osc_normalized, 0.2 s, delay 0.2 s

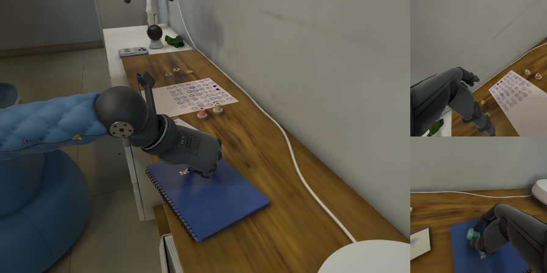R 594 -431 27, 15 50 -85, 89 -45 -11, 8, tips 17 29 124, 25 62 125, 6 45 63, -13 42 57. L 597 10 277, 0 0 -100, -100 0 0, 96, tips 17 13 122, 29 -106 123, 6 -107 125, -18 -107 121. Camera 467 -859 380, 26 80 -55, 95 -32 -2

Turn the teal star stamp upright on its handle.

[0.004, 0.009, 0.008, -0.093, 0.011, 0.000, 0.48, 0.000, 0.000, 0.000, 0.000, 0.000, 0.000, 0.000, -0.002, 0.023, 0.001, -0.006, 0.020, 0.000, 0.000, 0.000, 0.000, 0.000, 0.000, -1.00, 0.000, 0.000, 0.000, 0.000, 0.000, 0.000, 0.000, 0.000, 0.000, 0.000, 0.000, 0.000]
